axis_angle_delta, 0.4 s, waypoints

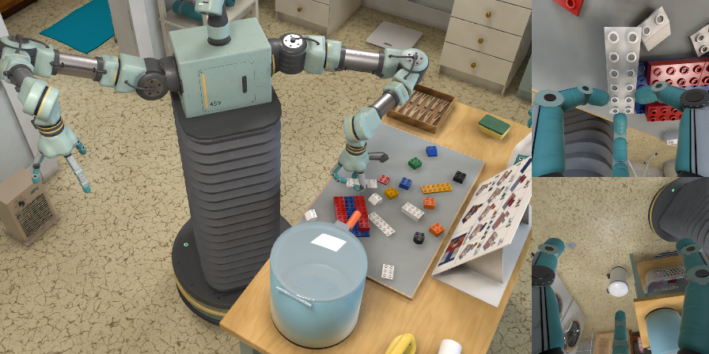R 321 -477 339, 0 0 -100, 0 100 0, 142, tips 0 -82 147, 71 41 147, -71 41 147. L 329 329 55, 0 0 -100, 98 19 0, 31, tips 0 28 133, 20 -12 132, -17 -10 131. Base. Camera 1474 -262 1426, -66 18 -73, 28 96 -1

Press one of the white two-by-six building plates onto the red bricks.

right position: 0.0 -0.1 0.0
left position: 3.9 -5.3 -0.5; rotation: -0.09 -0.18 0.98 2.1; gripper: 1.6; thumb: 0.0 -0.5 -0.3; index: -0.4 0.6 -0.3; middle: 0.0 0.1 -0.1
base: 0.0 0.0 0.0
